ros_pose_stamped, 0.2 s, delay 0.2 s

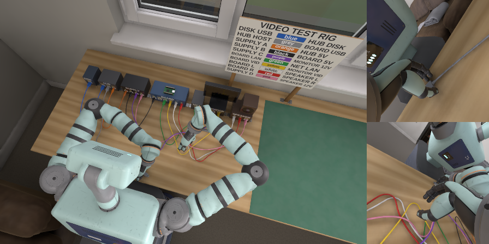R 434 -188 852, 0 0 -100, -84 53 0, 30, tips 13 18 104, 20 60 105, 6 61 105. L 269 -10 773, 0 0 -100, 95 -30 0, 26, tips 12 -20 105, 20 -59 105, 6 -58 105. Base. Camera 174 -251 1792, 36 11 -93, 26 -96 -1
right_pose: {position: {x: 0.4345, y: -0.1877, z: 0.8516}, orientation: {x: -0.482, y: 0.876, z: -0.001, w: 0.002}}
right_gripper: {position: 0.0299}
right_thumb: {thumb_x: 0.0129, thumb_y: 0.0180, thumb_z: 0.1043}
right_index: {index_x: 0.0203, index_y: 0.0601, index_z: 0.1052}
right_middle: {middle_x: 0.0057, middle_y: 0.0609, middle_z: 0.1054}
left_pose: {position: {x: 0.2690, y: -0.0103, z: 0.7731}, orientation: {x: -0.807, y: -0.591, z: 0.000, w: 0.002}}
left_gripper: {position: 0.0264}
left_thumb: {thumb_x: 0.0125, thumb_y: -0.0196, thumb_z: 0.1046}
left_index: {index_x: 0.0201, index_y: -0.0589, index_z: 0.1051}
left_middle: {middle_x: 0.0056, middle_y: -0.0582, middle_z: 0.1055}
base: {forward: 0.0000, left: 0.0000, turn_left: 0.000}

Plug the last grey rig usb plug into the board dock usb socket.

right_pose: {position: {x: 0.4344, y: -0.1878, z: 0.8516}, orientation: {x: -0.482, y: 0.876, z: -0.001, w: 0.001}}
right_gripper: {position: 0.0301}
right_thumb: {thumb_x: 0.0130, thumb_y: 0.0177, thumb_z: 0.1044}
right_index: {index_x: 0.0202, index_y: 0.0602, index_z: 0.1052}
right_middle: {middle_x: 0.0056, middle_y: 0.0612, middle_z: 0.1053}
left_pose: {position: {x: 0.2690, y: -0.0122, z: 0.7708}, orientation: {x: -0.806, y: -0.591, z: -0.001, w: 0.001}}
left_gripper: {position: 0.0266}
left_thumb: {thumb_x: 0.0121, thumb_y: -0.0192, thumb_z: 0.1046}
left_index: {index_x: 0.0199, index_y: -0.0592, index_z: 0.1050}
left_middle: {middle_x: 0.0056, middle_y: -0.0592, middle_z: 0.1054}
base: {forward: 0.0000, left: -0.0001, turn_left: 0.000}
